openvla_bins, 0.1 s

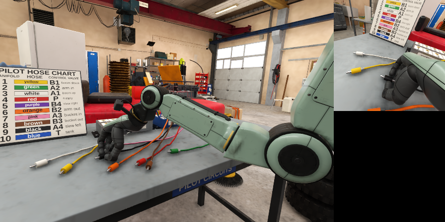R -201 153 536, -32 94 -10, -67 -16 73, 11, tips 23 35 128, 23 77 130, 8 52 90, -13 48 79. Camera 1100, 4 -98 -18

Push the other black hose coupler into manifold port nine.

128 128 128 128 128 128 24 128 128 128 128 128 128 128 128 128 128 128 128
